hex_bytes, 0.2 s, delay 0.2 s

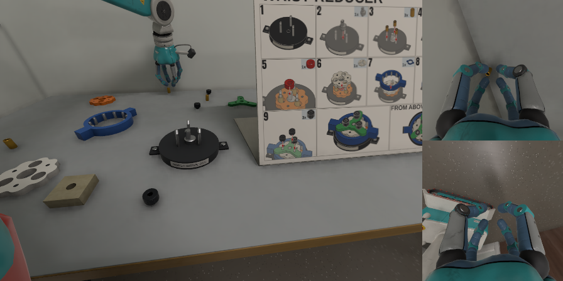R 209 566 -512, -1 100 -1, -87 -1 -49, 30, tips 0 -22 123, 21 0 123, 0 22 123, -21 0 123. L -154 146 611, -3 97 26, 61 22 -76, 22, tips 0 18 123, 18 0 123, 0 -18 123, -18 0 123. Base. Head 34 34. Camera 1017, 0 57 82, 100 0 0

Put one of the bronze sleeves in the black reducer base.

800800800800800800C2E8008008008008008008008008008008008007ED7B385A85784A6EAD25800800800800800800800800800800800800800800800800800
